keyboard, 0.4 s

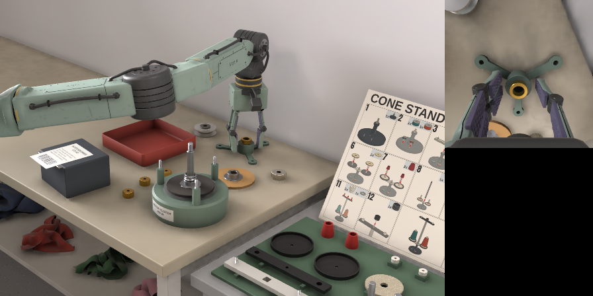R 75 744 1665, 0 100 0, 98 0 21, 54. Base. Camera 1571, 1 42 91, 100 -2 0

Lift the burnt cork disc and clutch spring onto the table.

> r14
